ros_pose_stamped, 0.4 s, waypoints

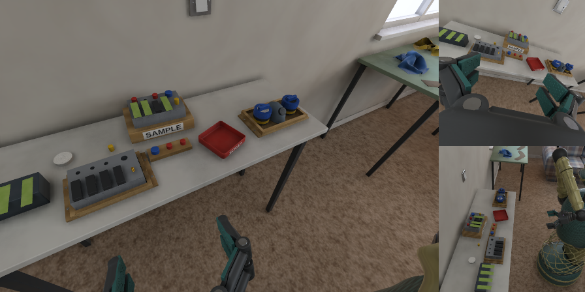R 466 159 293, 80 -41 -44, -44 -90 5, 112. Base. Camera 383 194 568, 43 -53 -73, -74 -67 5
pose: {position: {x: 0.4656, y: 0.1593, z: 0.2934}, orientation: {x: 0.829, y: -0.178, z: 0.511, w: 0.139}}
gripper: {position: 0.1120}
base: {forward: 0.0000, left: 0.0000, turn_left: 0.000}

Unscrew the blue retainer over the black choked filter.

pose: {position: {x: 0.4681, y: 0.1573, z: 0.2921}, orientation: {x: 0.830, y: -0.179, z: 0.510, w: 0.139}}
base: {forward: 0.0588, left: -0.0050, turn_left: -0.173}
